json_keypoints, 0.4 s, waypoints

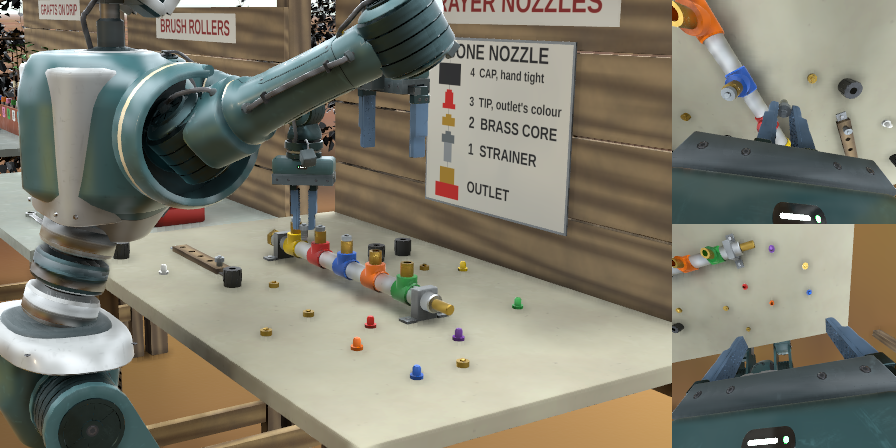R 353 -220 316, 0 0 -100, 0 -100 0, 110. L 447 189 116, 0 0 -100, -79 62 0, 17. Base. Camera -441 -1351 499, 52 83 -21, 85 -53 0
{"right": {"points": [353.4, -220.3, 435.7, 353.4, -155.3, 315.7, 353.5, -285.3, 315.7]}, "left": {"points": [447.0, 188.3, 236.5, 432.6, 200.2, 116.5, 461.7, 177.2, 116.4]}, "base": [0.0, 0.0, 0.000]}

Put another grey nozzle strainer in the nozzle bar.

{"right": {"points": [353.4, -220.5, 435.5, 353.3, -155.4, 315.5, 353.4, -285.4, 315.4]}, "left": {"points": [496.5, 81.2, 259.6, 489.0, 87.0, 139.6, 504.8, 74.5, 139.7]}, "base": [-0.1, 0.0, 0.000]}
